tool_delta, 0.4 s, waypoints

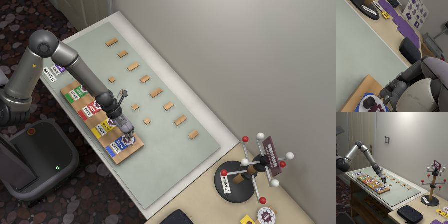R -19 1231 464, 20 97 -11, 62 -22 -76, 0, tips 18 37 67, 14 40 104, 5 37 63, -9 34 56. Base. Camera 1314, 10 90 42, 99 -11 0

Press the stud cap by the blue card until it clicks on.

R500499505t500500500i500499500m500500500r501500500
